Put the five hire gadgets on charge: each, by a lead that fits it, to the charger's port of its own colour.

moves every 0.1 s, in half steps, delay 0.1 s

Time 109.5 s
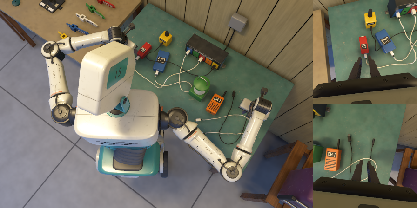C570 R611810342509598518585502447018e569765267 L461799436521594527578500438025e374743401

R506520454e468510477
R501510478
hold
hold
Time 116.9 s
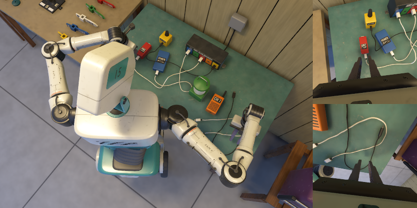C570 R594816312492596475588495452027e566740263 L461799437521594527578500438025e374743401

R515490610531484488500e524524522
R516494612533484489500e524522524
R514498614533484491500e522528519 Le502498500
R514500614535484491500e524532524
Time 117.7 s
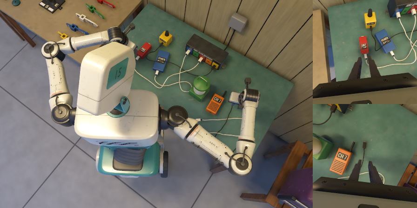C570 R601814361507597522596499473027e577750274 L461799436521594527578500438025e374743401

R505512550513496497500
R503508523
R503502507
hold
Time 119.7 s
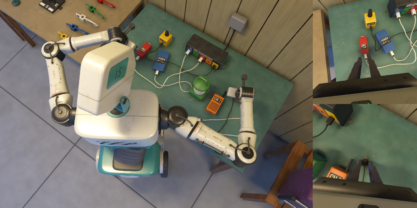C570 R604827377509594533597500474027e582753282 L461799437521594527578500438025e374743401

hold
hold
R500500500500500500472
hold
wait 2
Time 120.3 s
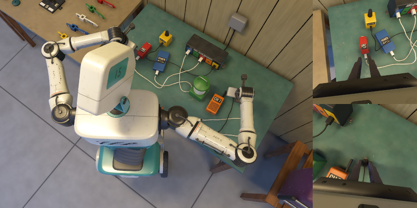C570 R604828377509594533597500474027e582753282 L461799437521594527578500438025e374743401

hold
hold
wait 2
R499488496
R498472491
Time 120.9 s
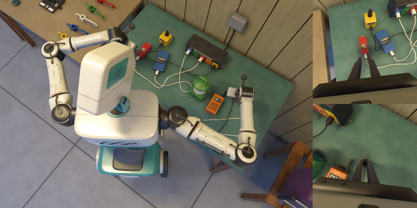C570 R604827377509594533597500474016e582753282 L461799437521594527578500438025e374743401

R496450489500502500500
R496428491e492502488
R493414503500506500500e502500502
R490408518500508500500e513496523
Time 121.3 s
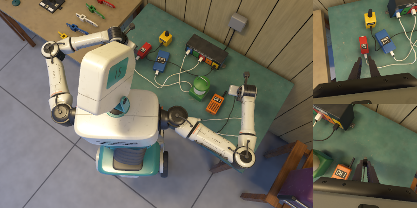C570 R603814375509594534596500472016e581753279 L461799437521594527578500438025e374743401

R481420539498508500500e526494542
R471436557500510500500e533486565
R460464571500510500500e534488577
R448484579500510500500e531492583
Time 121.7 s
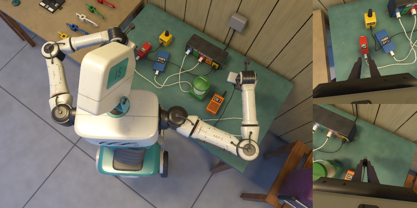C570 R598798385512594533594500465016e585751288 L461799437521594527578500438025e374743401

R438500579500510500500
R431506573500510500500
R424510567502510500500
R419510562502510500500
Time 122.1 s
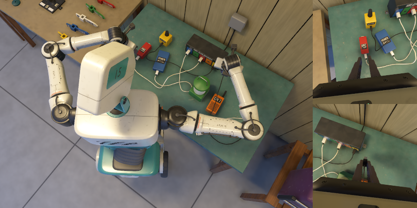C570 R584798402515594531591500458016e592749307 L461799437521594527578500438025e374743401

R416508555500510500500
R413506553500510500500
R411508550502510500500
R414514549502510502500
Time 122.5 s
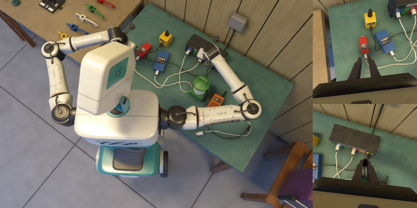C570 R565800415517594530587500451016e593748329 L461799437521594527578500438025e374743401

R418526548500510502500
R424538547500508500500e470504592
R443556545502508500500e470510571
R463566539502508500500e474514554
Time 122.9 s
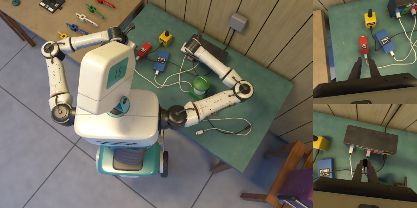C570 R547807426519594529584500445016e587749351 L461799437521594527578500438025e374743401

R482558527502506500500e483518531
R493540515e491514514
R499522506500502502500
hold
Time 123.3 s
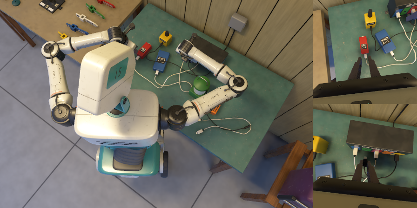C570 R543818431520594528581500442016e583752359 L461799436521594527578500438025e374743401

R500500500500500500500
hold
hold
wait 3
R503502505
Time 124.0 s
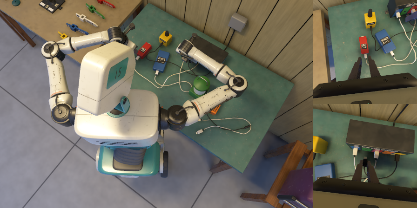C570 R544818431520594528581500442016e583753359 L461799437521594527578500438025e374743401

R508506512
R512508519
R517508524
R517506526
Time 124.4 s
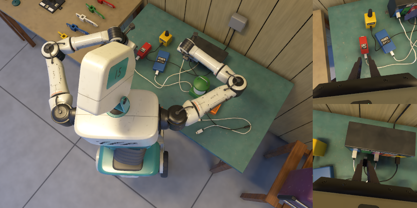C570 R546820434520594528581500441016e583753359 L461799437521594527578500438025e374743401

R513502523
R512500519
R511500517502500498500
R512500519
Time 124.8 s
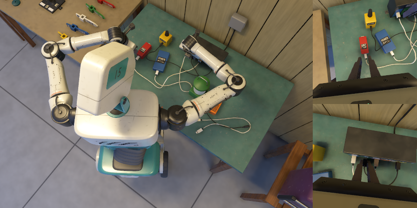C570 R548820438520594527581500442016e582753361 L461799436521594527578500438025e374743401

R516500522
R518500522
R517500524
R514500519507500497500
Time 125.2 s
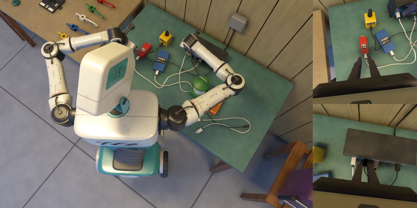C570 R549820439519595526581500442016e582753361 L461799436521594527578500438025e374743401

hold
hold
R511500515
R510500512
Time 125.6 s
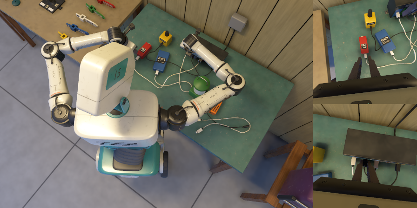C570 R549820439519594527581500442016e582753362 L461799436521594527578500438025e374743401

R507500508
R502500502502502498500
R500500500
R498500498
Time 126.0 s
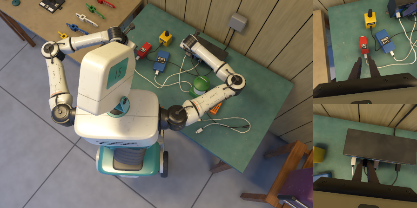C570 R549820439520594527581500442016e582754361 L461799437521594527578500438025e374743401

hold
hold
R499500496500500502512
hold
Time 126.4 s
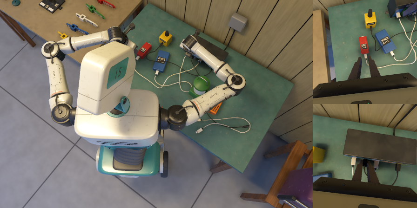C570 R549820439520594528581500442016e582754361 L461799437521594527578500438025e374743401

hold
hold
hold
hold
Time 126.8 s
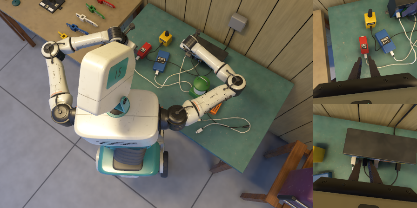C570 R549820438520594528581500442028e582754361 L461799436521594527578500438025e374743401

hold
hold
R498490500 L500484500
R497476497 L500466500
R495454495 L500442500
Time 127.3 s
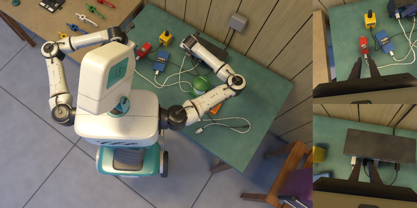C570 R549819438520594528581501441028e582753361 L461797437521594527578500438025e374743401

R497436495 L500422500
R497426495 L500412500
R498424498 L500416500
R500438500 L500436500
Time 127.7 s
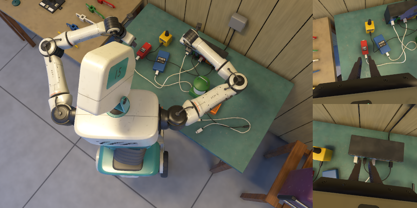C570 R548804437520594528581501441028e582750360 L461780437521594527578500438025e376735400

R500460500e497482503 L500458502
R500482500e497488503 L502480502
R500496500e500496500 L500494500
Re500500500
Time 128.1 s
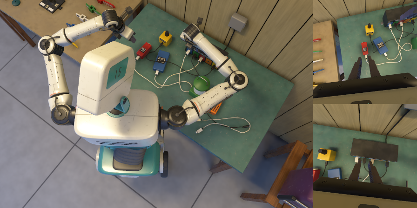C570 R548797437520594528581500442028e582746361 L461772437521594527578500438025e378730399

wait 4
L500502502
hold
hold
hold
B500500498
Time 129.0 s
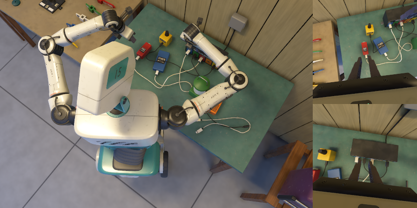C570 R548797437520594528581500441028e582746361 L461772437521594527578500438025e377730399

B500500492
B500500484
B500500475
R502500500 L502500498 B500500467
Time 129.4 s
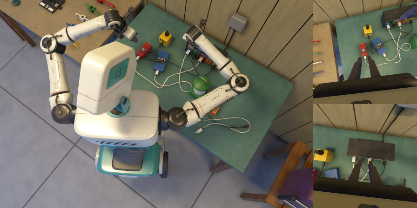C570 R552797434521594527579500439028e583746358 L465772437522594526576500435025e380730401

R502500498 B500500459
B500500452
L502500500 B500500445
B500500439
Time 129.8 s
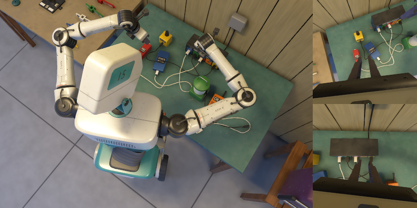C570 R568797419524594524570500429028e588746342 L482772434526594523567500425025e391730410

B500500434
R502500498 B500500430
B500500426
L500500498 B500500423
